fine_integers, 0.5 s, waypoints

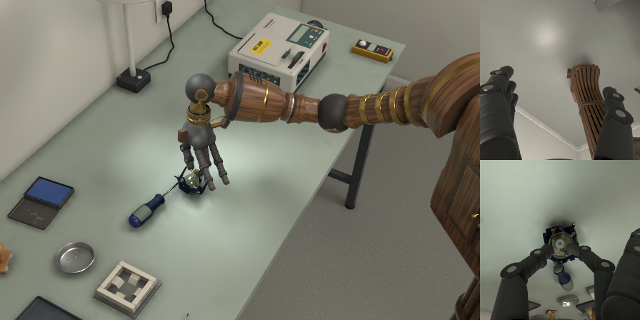R 580 -536 67, 12 17 -98, -40 91 11, 18, tips 0 -19 145, 23 100 131, 0 17 147, -23 100 131. L 434 369 328, 0 0 -100, 0 -100 0, 126, tips 0 76 145, 23 -74 147, 0 -74 147, -23 -74 147. Camera 821 563 1214, -22 -67 -70, -96 28 3
57963,-53599,6709,-6045,29230,2197,1835,0,-1893,14508,2303,10008,13147,0,1712,14655,-2303,10009,13146,43439,36944,32810,-31413,0,-9,12610,0,7575,14485,2303,-7410,14652,0,-7410,14652,-2303,-7410,14652

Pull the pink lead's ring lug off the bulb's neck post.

58209,-53441,6675,-6080,29230,2197,2000,0,-1997,14480,2303,10320,12848,0,1833,14665,-2303,10321,12847,43495,37058,32766,-31418,-22,0,12610,0,7576,14485,2303,-7410,14652,0,-7410,14652,-2303,-7410,14652
